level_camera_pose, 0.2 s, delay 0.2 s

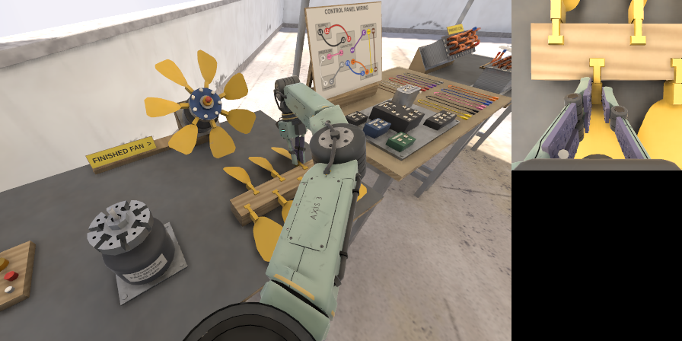R 153 491 583, 21 92 -32, -84 0 -55, 13. Base. Camera 558, 0 69 73, 100 0 0
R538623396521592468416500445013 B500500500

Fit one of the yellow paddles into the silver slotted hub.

R536613395520593468415500447007
